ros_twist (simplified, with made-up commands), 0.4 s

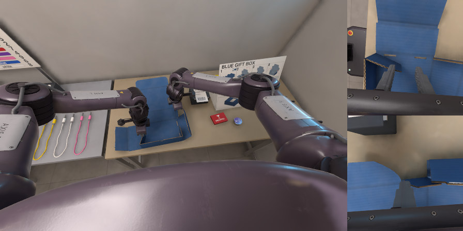R 573 -85 99, 27 -8 -96, -96 -10 -26, 0. L 437 132 78, 1 14 -99, 100 7 2, 40. Base. Camera 122 -9 775, 49 -6 -87, -13 -99 0

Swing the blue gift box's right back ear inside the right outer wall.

right_twist: {linear: {x: -0.089, y: -0.005, z: 0.004}, angular: {x: 0.00, y: 0.00, z: 0.00}}
right_gripper: {position: 0.000}
left_twist: {linear: {x: 0.000, y: 0.000, z: 0.000}, angular: {x: 0.00, y: 0.00, z: 0.00}}
left_gripper: {position: 0.040}
cmd_vel: {linear: {x: 0.000, y: 0.000}, angular: {z: 0.000}}
